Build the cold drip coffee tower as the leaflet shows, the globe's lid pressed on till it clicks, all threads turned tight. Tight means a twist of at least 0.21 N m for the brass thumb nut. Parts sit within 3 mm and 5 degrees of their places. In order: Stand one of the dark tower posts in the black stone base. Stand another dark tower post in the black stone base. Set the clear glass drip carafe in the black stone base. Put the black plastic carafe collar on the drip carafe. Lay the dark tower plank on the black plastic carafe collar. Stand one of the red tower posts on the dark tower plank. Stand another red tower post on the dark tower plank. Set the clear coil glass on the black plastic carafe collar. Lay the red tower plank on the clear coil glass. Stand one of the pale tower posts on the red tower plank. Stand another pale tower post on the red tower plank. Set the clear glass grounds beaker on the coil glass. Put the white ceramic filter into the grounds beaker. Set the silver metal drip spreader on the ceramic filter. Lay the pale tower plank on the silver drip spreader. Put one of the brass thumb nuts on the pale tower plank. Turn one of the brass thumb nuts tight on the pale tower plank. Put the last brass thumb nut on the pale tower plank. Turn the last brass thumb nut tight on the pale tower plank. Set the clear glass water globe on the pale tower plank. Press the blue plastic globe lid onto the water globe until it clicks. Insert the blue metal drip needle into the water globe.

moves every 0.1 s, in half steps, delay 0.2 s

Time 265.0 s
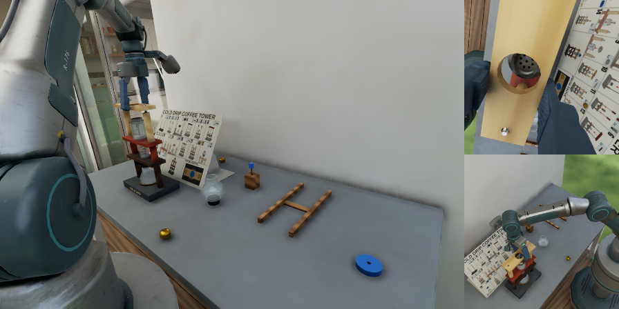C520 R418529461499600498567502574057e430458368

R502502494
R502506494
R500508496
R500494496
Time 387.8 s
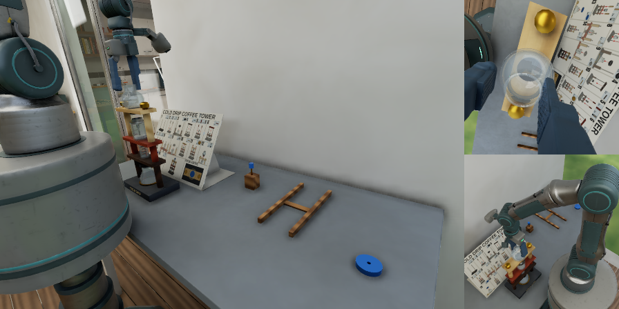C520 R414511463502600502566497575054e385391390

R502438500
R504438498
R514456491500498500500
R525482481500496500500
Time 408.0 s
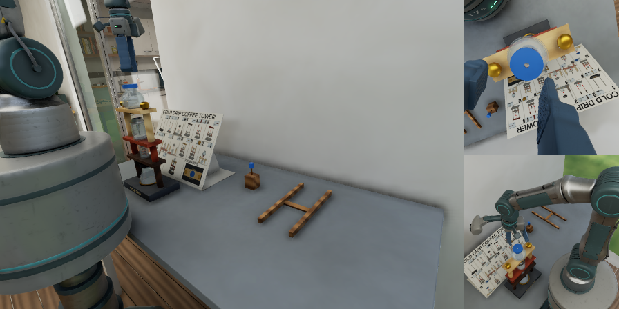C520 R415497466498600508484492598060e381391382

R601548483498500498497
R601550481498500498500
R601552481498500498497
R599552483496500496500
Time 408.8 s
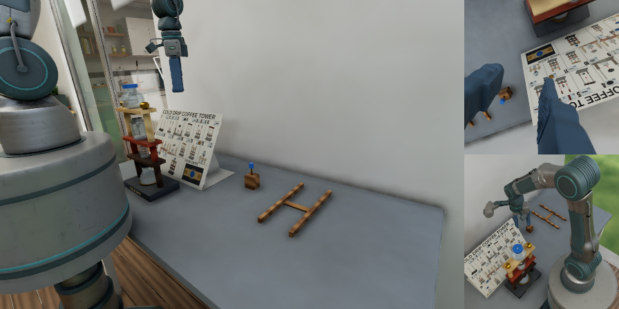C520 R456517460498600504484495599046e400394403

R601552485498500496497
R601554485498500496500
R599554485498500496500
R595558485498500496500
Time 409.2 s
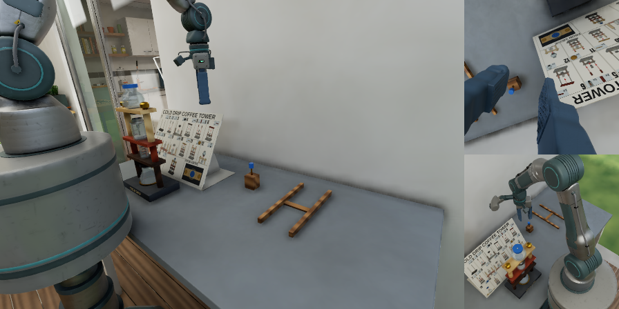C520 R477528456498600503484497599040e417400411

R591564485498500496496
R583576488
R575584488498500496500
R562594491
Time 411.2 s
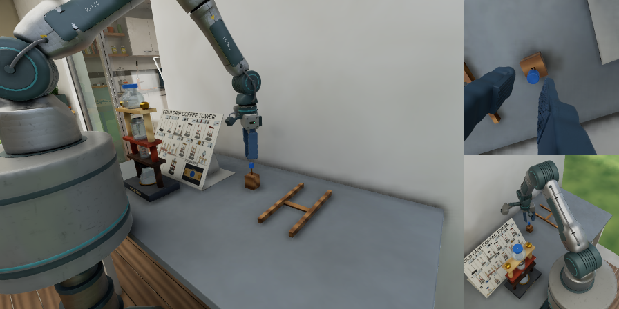C520 R511577451500600500484500599033e458437424

hold
R498500500
R496512498
R496528496
R498538496
R500538498
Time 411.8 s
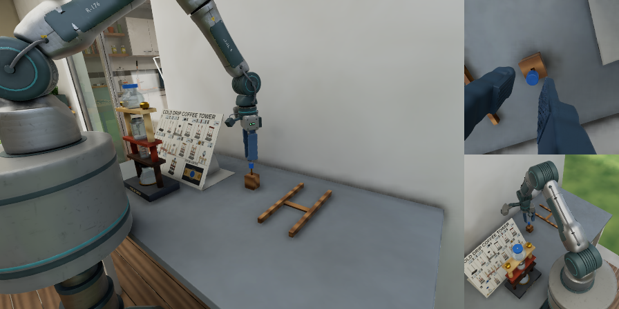C520 R511579451500600500484500599033e459438424

R498530496
R498520496
R498510496
hold
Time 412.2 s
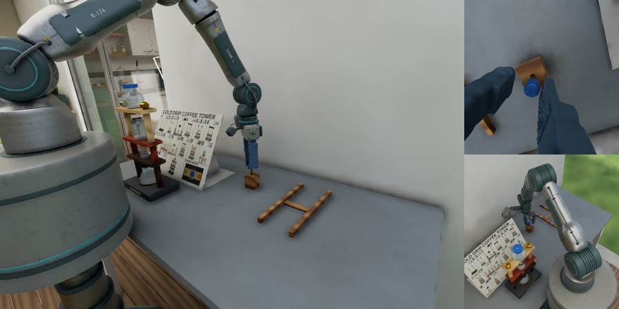C520 R511587450500600500484500599033e462443426

hold
R496496500500498500480
hold
hold
hold
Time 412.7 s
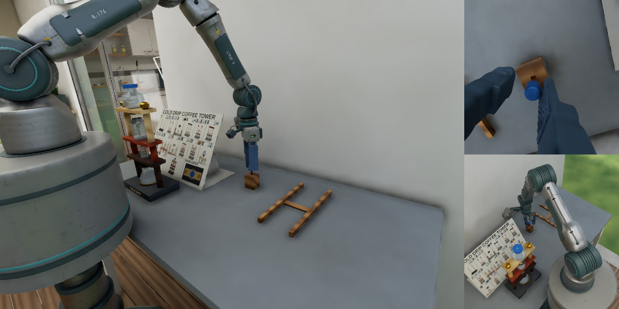C520 R511588450500600500484500599033e463444426

hold
hold
R498496502500500500495
hold
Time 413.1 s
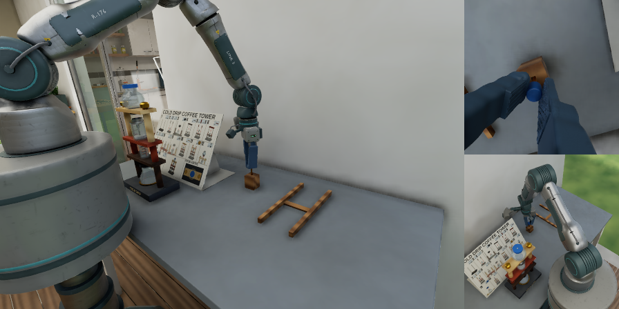C520 R511588450500600500484500599016e463444426

R498494502
R498480502
R498460502
R498440500
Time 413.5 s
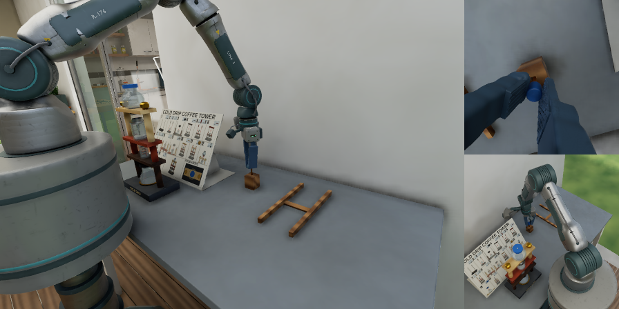C520 R511588450499600500484500599016e463444426

R498434500
R498440498
R498456498500502500500
R498474498
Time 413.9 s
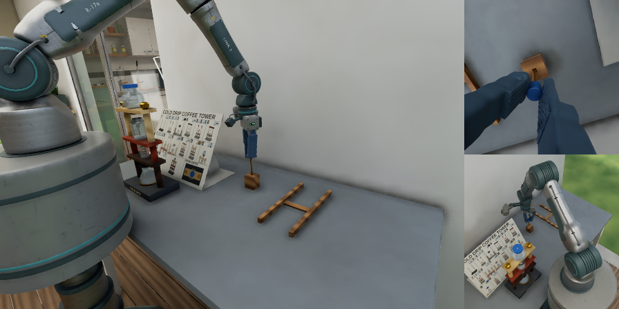C520 R511576450500600500483500599016e459437424

hold
hold
R498498500
R498494500
R496478500
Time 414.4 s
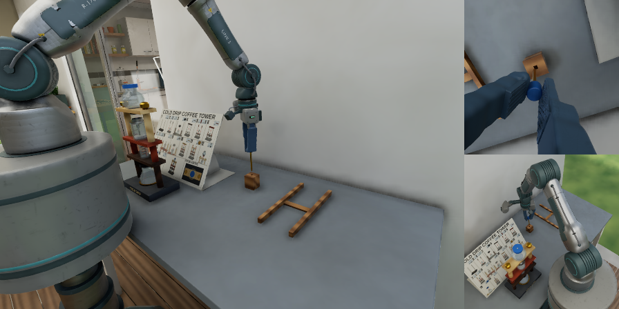C520 R511572450500600500484500599016e457434423

R494458500
R490428501
R482406499
R472394501
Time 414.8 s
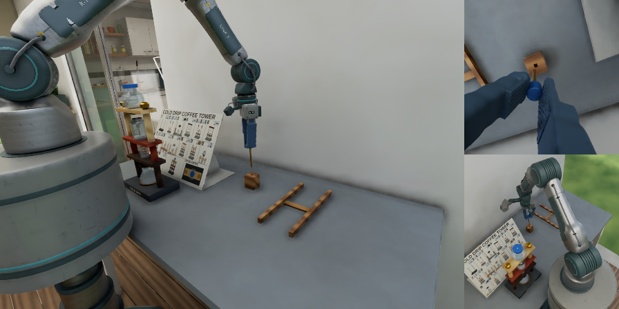C520 R511567450500600500484500599016e455431422

R460394502
R446398505
R436404507
R424414508502500502500
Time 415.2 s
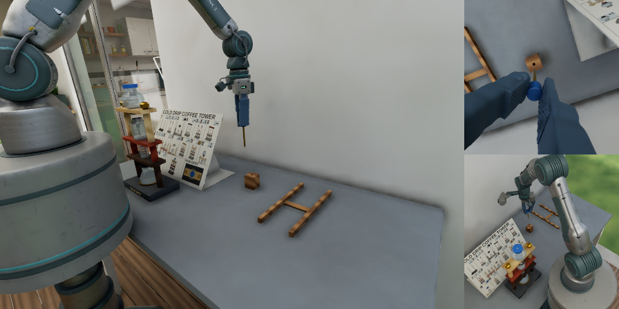C520 R505546451500600500484500599016e444418418

R418422508
R410428507
R404434509
R402438509502500502500
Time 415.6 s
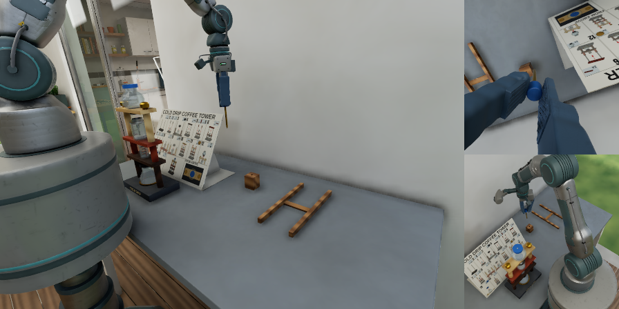C520 R489528453500600502484499599016e428406413

R402438511
R402438509502500502500
R402438509
R402438509502500502500
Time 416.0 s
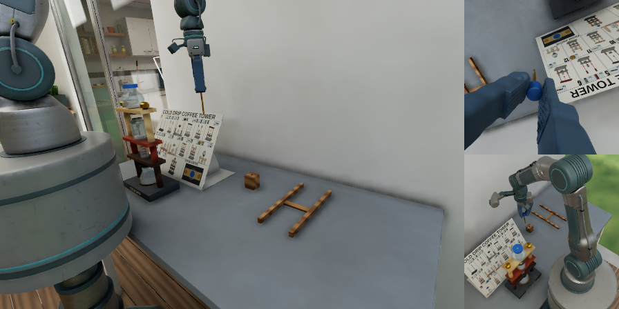C520 R470516455500600503484498599016e410397406

R404438511
R404438511502500502500
R404440509502500502500
R404438509
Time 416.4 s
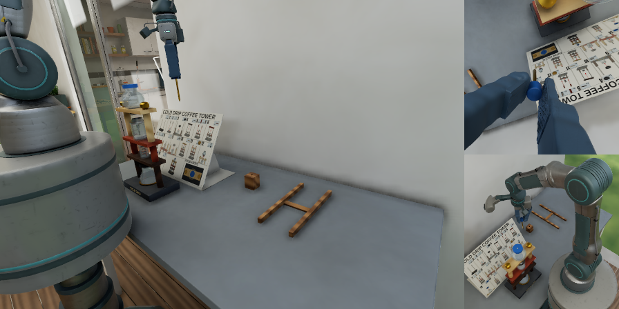C520 R450503457500600504484497599016e394392396

R404440509502500502500
R404442511
R406448511502500502500
R410458511
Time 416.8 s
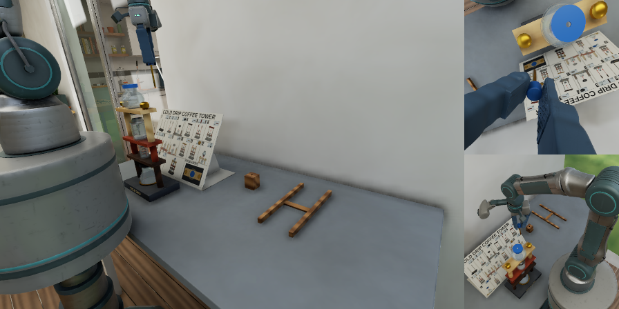C520 R430491459500600505484495599016e382391384

R418470510502500504500
R442492507502500504500
R466508504
R486510501
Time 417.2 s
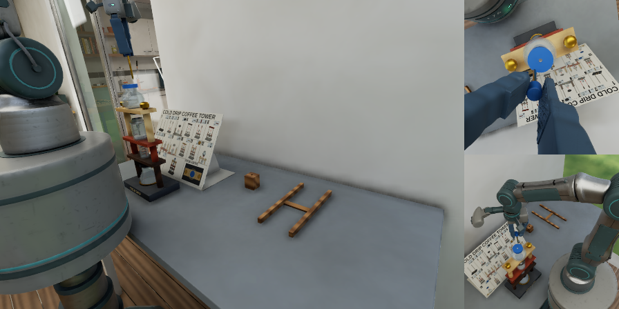C520 R413483461500600506484494599016e378392374

R496504500
hold
hold
hold
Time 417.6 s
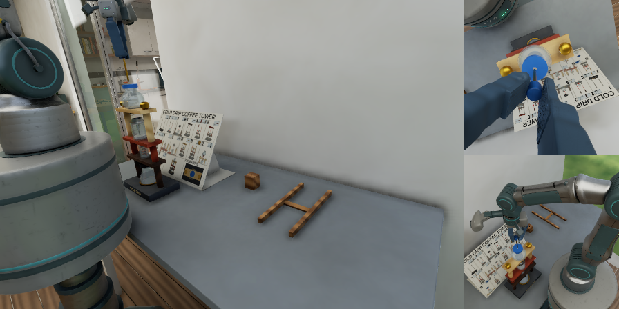C520 R410485461499600506484494599016e378392373

hold
hold
R500498496
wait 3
R498500498
R500504498
R500508498
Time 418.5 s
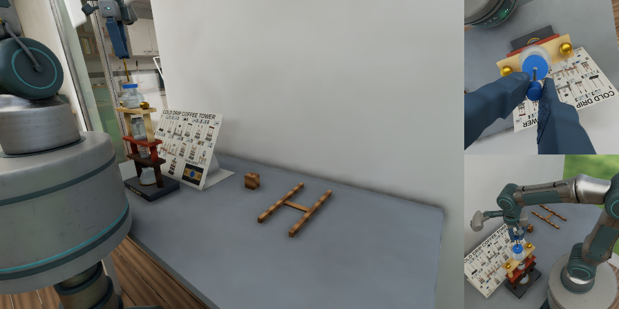C520 R410485461499600506484494599016e378392373

R500510498
R498510498
R498510498
R500510496
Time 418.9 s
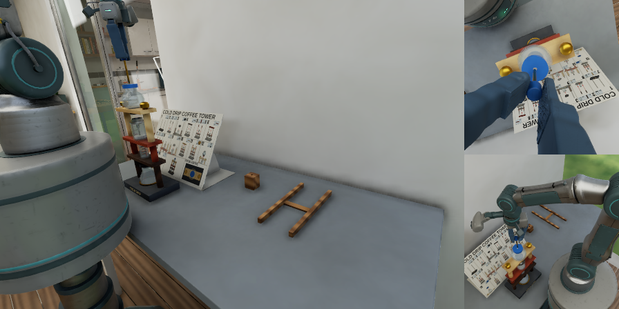C520 R410487461499600506484494599016e378392374

R500510496
R500508498
hold
hold
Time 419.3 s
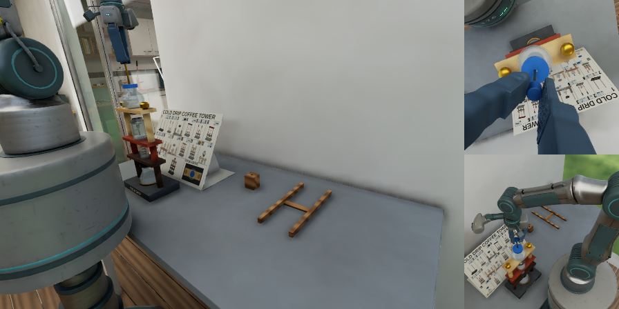C520 R410490461499600506484494599016e378392375

hold
hold
R498514498
R498532498
R498550496
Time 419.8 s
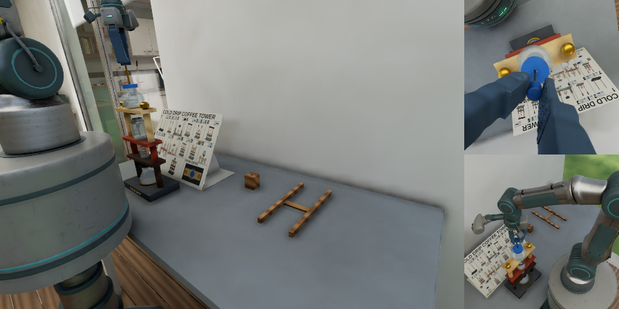C520 R410490461499600506484494599016e379392375

R500556496
R500550496
R498534498
R498520498
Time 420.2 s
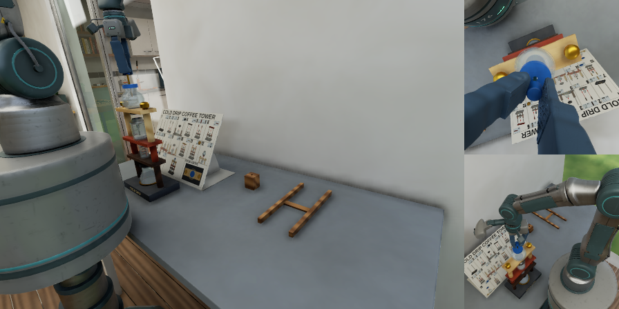C520 R410500461499600506484494599016e380391379

R498512496
R500506496
R500500498
hold
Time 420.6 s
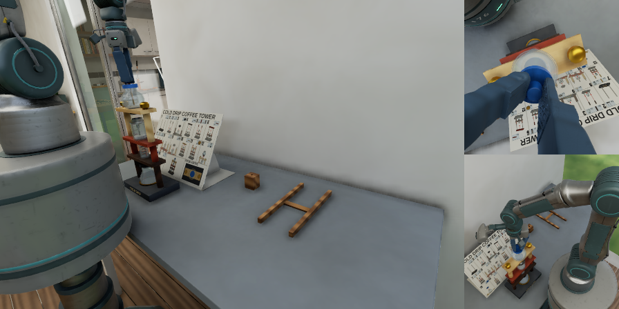C520 R410506461499600506484494599016e381391382

hold
R498498498502500500510
R498498500502500500514
hold
hold
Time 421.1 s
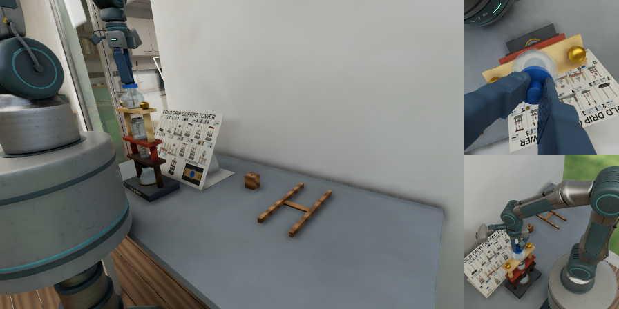C520 R410506461499600507484493599019e381391382

R500498498
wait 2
R498480498
R498460496500500500517
R491442478
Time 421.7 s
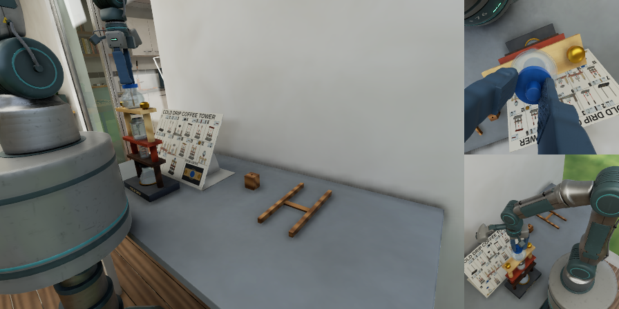C520 R410506462499600507484493599030e381391382

R484436459500500500540
R477438441
R476450433498500500534
R481464443498500500500
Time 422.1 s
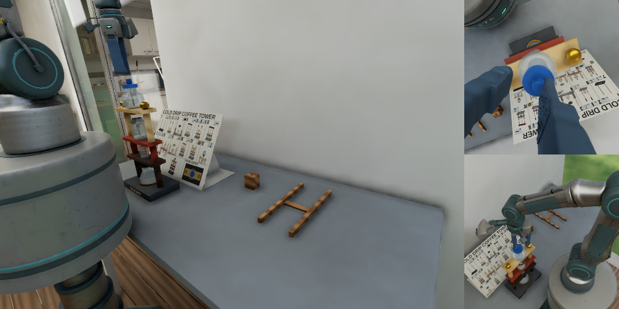C520 R409496458499600507484493599046e378392373

R486476461
R493488480
R498496492
hold
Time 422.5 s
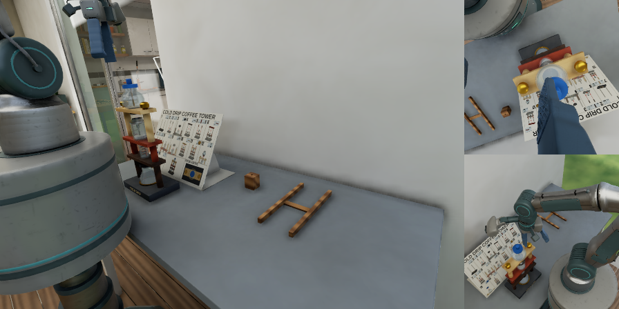C520 R404488447499600507484493598080e372395358

hold
hold
hold
hold
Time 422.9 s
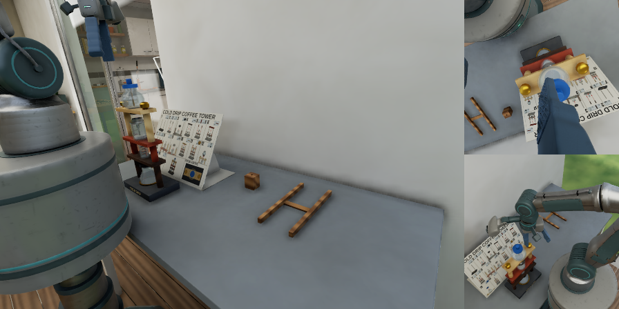C520 R404487446499600506484494599080e371396357

hold
hold
hold
hold
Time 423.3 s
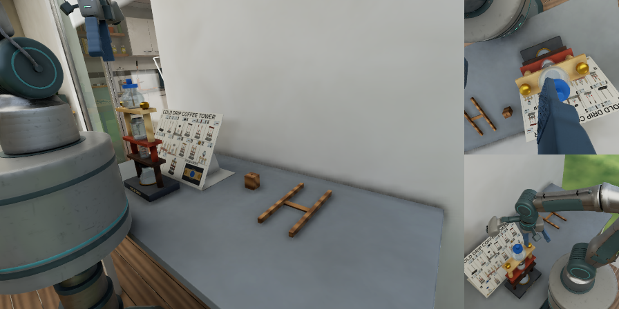C520 R404487446499600506484494599080e371396357

hold
hold
hold
hold
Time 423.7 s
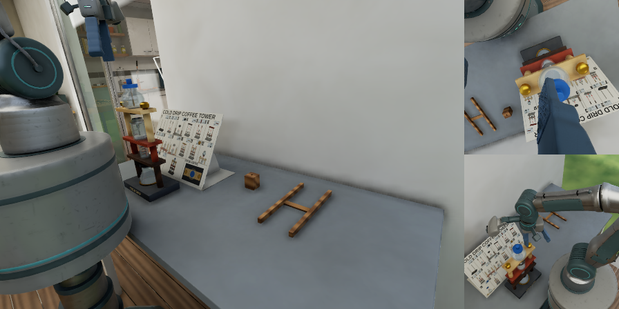C520 R404487446499600506484494599080e371396357

done
